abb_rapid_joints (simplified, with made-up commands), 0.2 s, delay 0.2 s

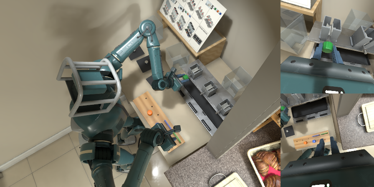R joints 149 52 -114 127 -66 69 40, 378 -144 361, 41 23 -88, 50 -87 1, 20. L joints 112 40 -130 130 -144 93 127, 484 249 180, 74 43 -51, 50 -87 -1, 30. Torso joints 361. Base. Camera 342 -406 1392, -9 42 -90, 99 -1 -11
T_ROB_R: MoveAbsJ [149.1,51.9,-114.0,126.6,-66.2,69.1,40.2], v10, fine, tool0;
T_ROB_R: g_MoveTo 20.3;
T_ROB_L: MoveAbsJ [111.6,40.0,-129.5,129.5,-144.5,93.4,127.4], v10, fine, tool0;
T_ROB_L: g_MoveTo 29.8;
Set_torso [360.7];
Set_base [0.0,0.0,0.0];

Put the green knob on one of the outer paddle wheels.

T_ROB_L: MoveAbsJ [111.6,40.2,-129.6,128.7,-144.7,92.7,126.7], v20, fine, tool0;
T_ROB_L: g_MoveTo 0.0;
Set_base [0.2,0.1,0.0];
